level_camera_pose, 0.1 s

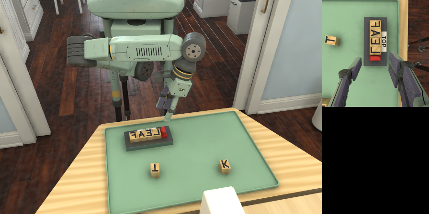R 16 610 693, -32 94 -6, -19 0 98, 56. Base. Camera 750, 0 65 76, 100 0 0
R504653423468594494481500598056 B500500500

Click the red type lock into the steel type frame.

done
